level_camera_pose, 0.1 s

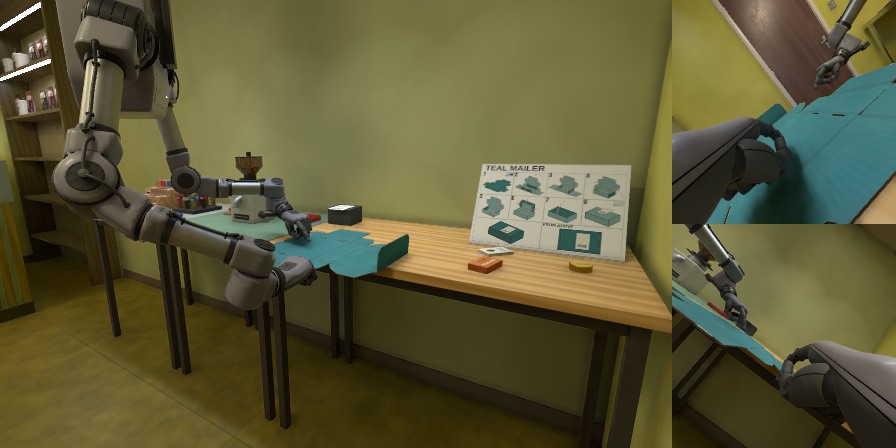R -89 340 828, 33 75 57, 37 -66 65, 0, tips 33 78 95, 26 110 121, 5 40 64, -11 38 59, -27 36 54. L -129 328 1189, 29 91 -31, -62 42 66, 0, tips 33 -78 94, 26 -110 121, 5 -40 64, -11 -37 59, -27 -36 54. Base. Camera 1110, 0 21 98, 100 2 0
R478585457533575557537434565000t500500500i500500500m500500500r500500500l500500500 L468582547529591469438542566000t500500500i500500500m500500500r500500500l500500500 B500500500

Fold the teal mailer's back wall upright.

R473588460534576556539435565000l500500501 L466584547530591470436542564000l500500501
